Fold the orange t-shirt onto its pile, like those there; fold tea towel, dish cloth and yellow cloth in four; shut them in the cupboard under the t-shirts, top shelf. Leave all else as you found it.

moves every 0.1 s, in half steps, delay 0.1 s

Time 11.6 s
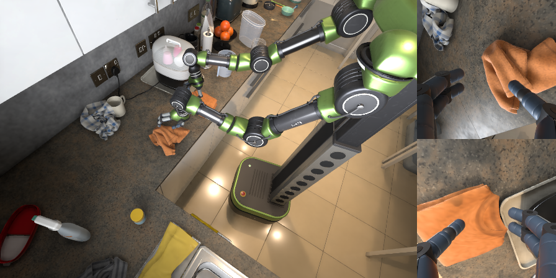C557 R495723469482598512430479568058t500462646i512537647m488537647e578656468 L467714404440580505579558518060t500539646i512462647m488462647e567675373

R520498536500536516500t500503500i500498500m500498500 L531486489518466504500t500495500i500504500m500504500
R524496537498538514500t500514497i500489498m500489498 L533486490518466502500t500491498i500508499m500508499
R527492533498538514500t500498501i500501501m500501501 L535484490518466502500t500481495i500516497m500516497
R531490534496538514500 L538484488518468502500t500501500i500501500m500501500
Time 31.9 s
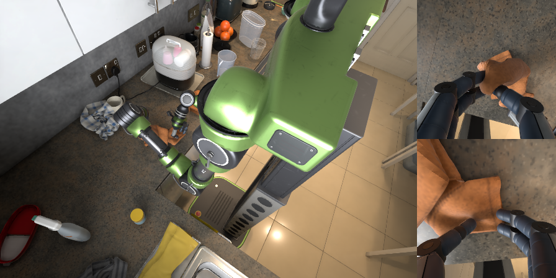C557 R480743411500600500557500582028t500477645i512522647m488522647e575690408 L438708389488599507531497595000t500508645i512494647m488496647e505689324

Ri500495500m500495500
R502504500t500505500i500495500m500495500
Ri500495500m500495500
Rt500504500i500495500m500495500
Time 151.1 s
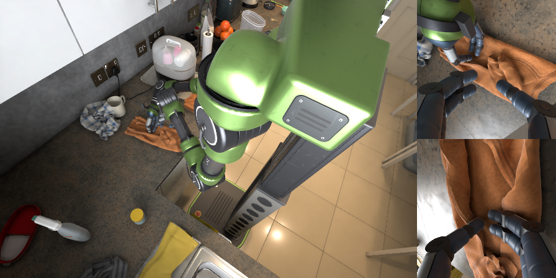C557 R441742415481587454533550580006t500488645i512511647m488511646e524654429 L466717405460590516591541500027t500523645i512479647m488479647e515674322

L548548485490502479500t500499500m500501500
L544552487488502477500
L540556488488504477500
L533560490489504475500
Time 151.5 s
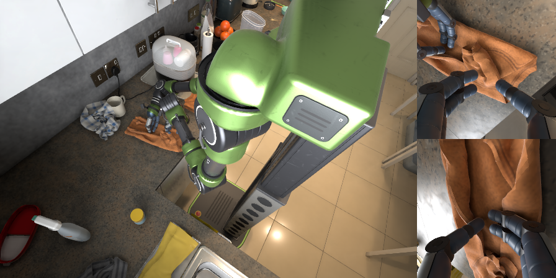C557 R441742415481587454533550580006t500488645i512511646m488511646e524654429 L475726402472595511596529497025t500522645i512480647m488480647e515674321

L527562491489506475500
L523560494489506475500
L515552496490506479500
L506540499492504483500
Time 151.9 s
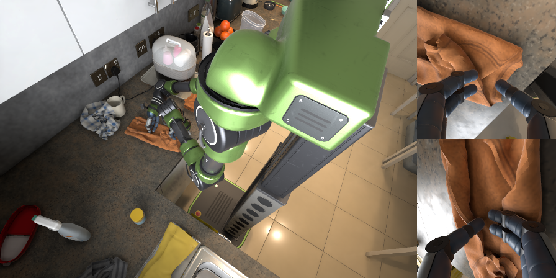C557 R441742415481587454533550580006t500488645i512511646m488511646e524654429 L481737401487599504599513493024t500521645i512480647m488480647e513673325

L502526498
L502516500
L502508498
Ri500501501
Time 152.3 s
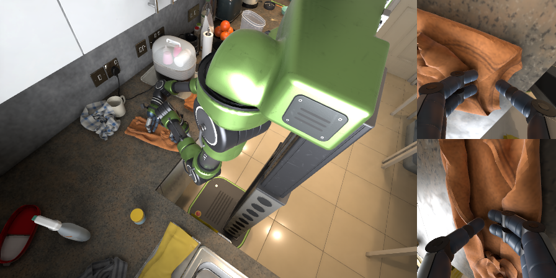C557 R441742415481587454533550580006t500488645i512511646m488511646e524654429 L482743401495600500599505491024t500521645i512480647m488480647e511673328

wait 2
Li500500499
Rm500501501 L502504498m500501500
hold
L502504498
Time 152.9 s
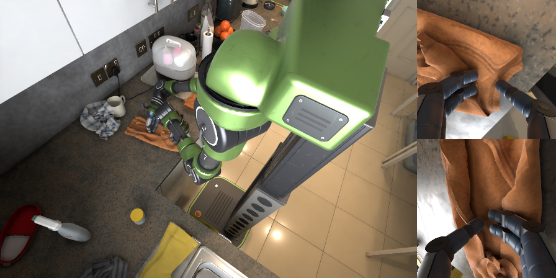C557 R441742415481587454533550580006t500488645i512511647m488511647e524654429 L482743401494600501599506491024t500521645i512480646m488480646e511673329

L502506498t500496499i500503500m500503499
Lt500492498i500506499m500506499
Ri500501500 Lt500490497i500508498m500508498
hold
Lt500498500i500503500m500503500
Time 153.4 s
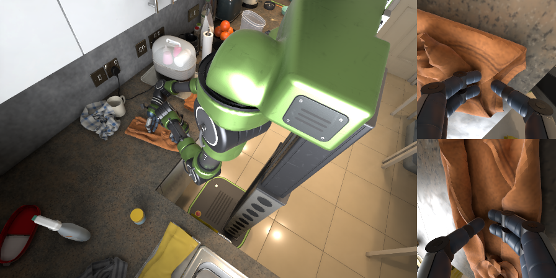C557 R441742415481587454533550580006t500488645i512511647m488511647e524654429 L481743401494600501599506491011t500513643i512486645m488485645e511673329

Lt500509503i500493502m500493502
Li500491503m500492503
Li500491503m500491503
Lt500504501i500492503m500492503
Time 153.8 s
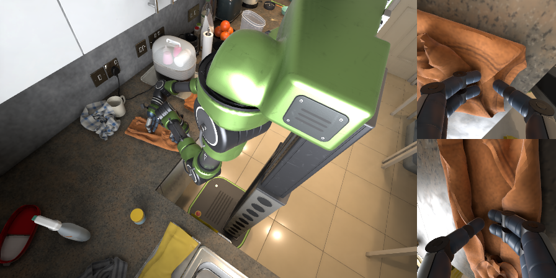C557 R441742415481587454533550580006t500488645i512511647m488511647e524654429 L482743401494600501599506491018t500518645i512483645m488484645e511673329

Lt500503501i500492502m500492503
L500504498t500503501m500492503
Li500493502
hold
Rm500502500 Lt500499500i500499501m500498502
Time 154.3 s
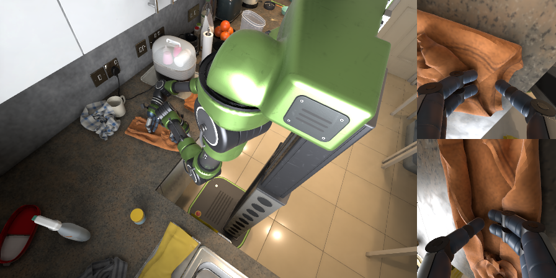C557 R441742415481587454533550580006t500488645i512511647m488511647e524654429 L482743401494600501599506491025t500521646i512479647m488480647e511673329

Lt500495500i500505500m500504501
Lm500505500
Rm500501500 Lt500495500i500506500m500505500
Lt500495500i500506500m500505500
Lt500495500i500505500m500505500
